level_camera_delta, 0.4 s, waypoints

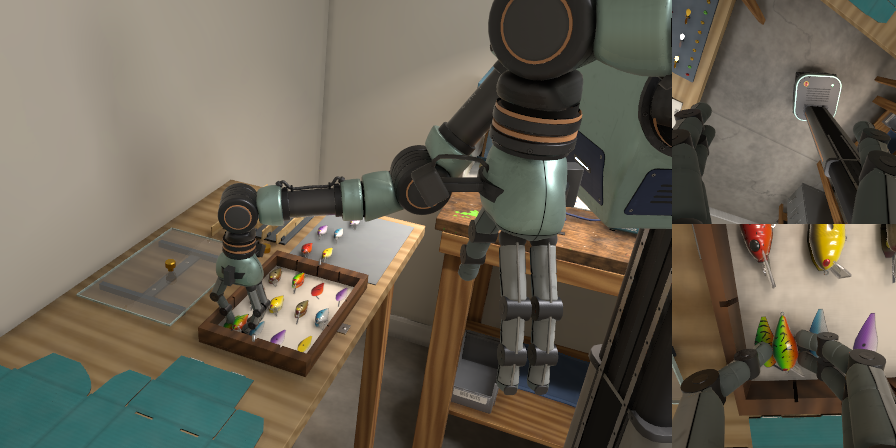R -134 741 1006, 0 100 0, 93 0 -36, 22, tips 0 -20 145, 12 18 146, -12 20 147. L 150 303 439, 0 100 0, -9 0 100, 126, tips 0 75 145, 12 -74 147, -12 -74 147. Base. Camera 763, 3 46 89, 100 -7 0

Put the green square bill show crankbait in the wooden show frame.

R501495500505491518503t500497500i500500500m500500500 L499500500500500500500 B500500500
